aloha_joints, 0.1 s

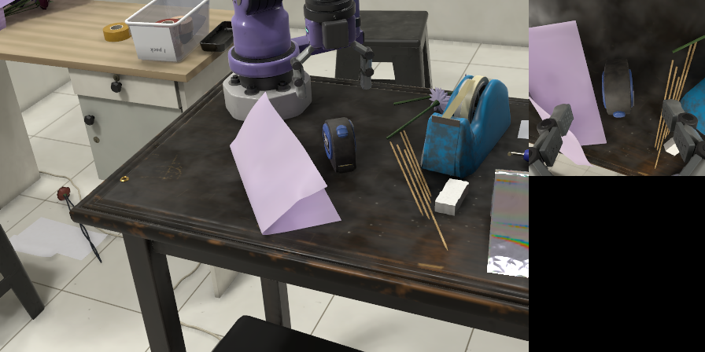R joints -9 -6 132 0 54 21, 216 34 105, 0 0 -100, 20 98 0, 82. Camera 1112 -337 572, -82 23 -53, 33 94 -10
[-0.152, -0.098, 2.298, -0.005, 0.943, 0.362, 0.99]

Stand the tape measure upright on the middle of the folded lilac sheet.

[-0.142, 0.011, 2.287, 0.002, 0.846, 0.341, 0.79]
